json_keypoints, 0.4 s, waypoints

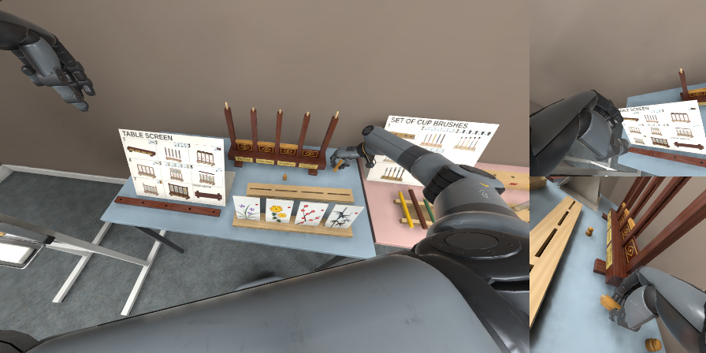R 572 -476 42, 0 0 -100, 71 70 0, 10, tips 17 35 123, 25 62 124, 6 61 125, -13 40 61. L 491 251 543, 0 0 -100, -97 -26 0, 30, tips 17 -24 124, 26 -70 125, 6 -70 125, -13 -40 67. Base. Head -12 55. Camera 121 -15 722, 56 -12 -82, -21 -98 0
{"right": {"points": [571.5, -475.1, 162.3, 561.2, -486.1, 42.4, 582.3, -465.2, 42.3], "thumb": [16.5, 35.4, 123.2], "index": [24.9, 62.2, 124.2], "middle": [5.6, 60.9, 124.7], "ring": [-13.2, 40.0, 60.6]}, "left": {"points": [490.5, 250.9, 662.6, 466.6, 244.7, 542.5, 515.1, 257.6, 542.6], "thumb": [16.9, -23.5, 123.6], "index": [25.7, -70.5, 125.0], "middle": [5.6, -69.9, 124.6], "ring": [-13.1, -40.1, 66.7]}, "base": [0.0, 0.0, 0.000], "head": [-0.208, 0.960]}

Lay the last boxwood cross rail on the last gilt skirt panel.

{"right": {"points": [570.8, -475.2, 178.6, 563.8, -482.5, 58.6, 578.0, -468.4, 58.6], "thumb": [21.0, 67.6, 108.1], "index": [23.9, 46.2, 118.3], "middle": [5.6, 43.5, 116.4], "ring": [-13.2, 41.0, 57.6]}, "left": {"points": [490.1, 251.1, 662.9, 466.0, 244.8, 542.8, 515.0, 257.8, 543.0], "thumb": [17.0, -23.5, 123.7], "index": [26.0, -70.5, 125.0], "middle": [5.6, -69.8, 124.6], "ring": [-13.2, -40.0, 66.8]}}
